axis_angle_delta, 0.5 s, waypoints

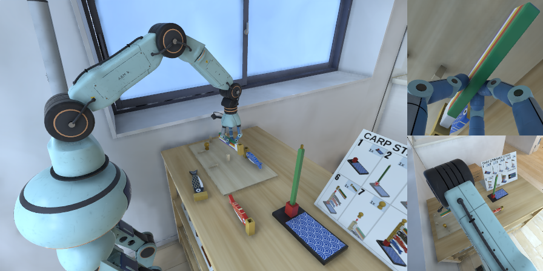R 571 123 84, 1 0 -100, 99 15 1, 7, tips 0 -17 146, 4 7 144, -7 7 143. Base. Camera 140 -685 606, 30 83 -47, 93 -37 -7

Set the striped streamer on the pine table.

position: 2.2 -1.6 6.1; rotation: 0.03 0.03 -1.00 29.0; gripper: 1.5; thumb: 0.0 2.5 -1.5; index: -2.3 -1.8 -2.2; middle: 2.1 -1.5 -1.8
base: 0.0 0.0 0.0
